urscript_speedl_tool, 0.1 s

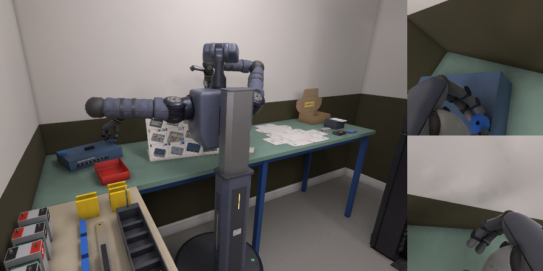R 23 218 1580, 0 100 0, 8 0 100, 30, tips 15 24 124, 24 69 125, 6 69 125, -10 40 66, -21 39 60. L -548 462 1331, 0 100 -1, 100 0 -7, 18, tips 17 -30 124, 23 -63 125, 6 -63 125, -10 -40 64, -21 -39 58. Base. Camera 547, 0 31 95, 100 -1 0

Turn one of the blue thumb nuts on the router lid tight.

speedl(in_tool([0.000, 0.000, 0.000, 0.00, 0.00, 0.00]), a=5) # right
rq_move(176) # right
set_thumb([0.000, 0.000, 0.000]) # right
set_index([0.000, 0.000, 0.000]) # right
set_middle([0.000, 0.000, 0.000]) # right
set_ring([0.000, 0.000, 0.000]) # right
set_little([0.000, 0.000, 0.000]) # right
speedl(in_tool([0.000, 0.000, 0.000, 0.01, 0.02, 1.89]), a=5) # left
rq_move(247) # left
set_thumb([0.000, 0.000, 0.000]) # left
set_index([-0.001, 0.010, -0.005]) # left
set_middle([0.001, 0.009, -0.005]) # left
set_ring([0.000, -0.001, -0.012]) # left
set_little([0.000, 0.000, 0.000]) # left
set_base([0.000, 0.000, 0.00])
